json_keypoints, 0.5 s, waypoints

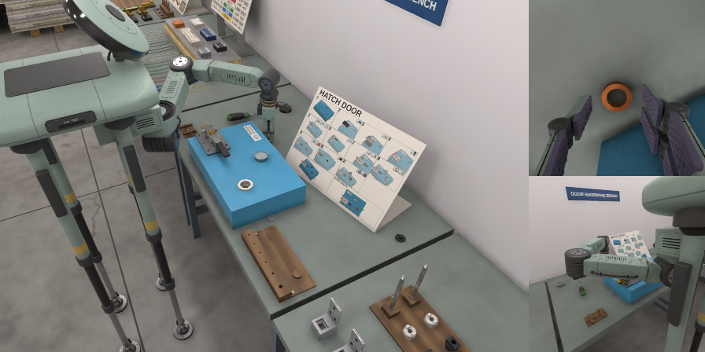R 674 48 43, 0 0 -100, -50 -87 0, 53. Base. Camera 31 -1176 1042, 34 66 -67, 89 -45 0
{"arm": {"points": [673.6, 48.3, 162.9, 691.7, 80.0, 42.9, 655.4, 16.8, 42.8]}, "base": [0.0, 0.0, 0.000]}

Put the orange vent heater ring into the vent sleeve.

{"arm": {"points": [673.6, 48.2, 145.5, 691.9, 79.9, 25.6, 655.5, 16.8, 25.5]}, "base": [-0.1, 0.1, 0.000]}
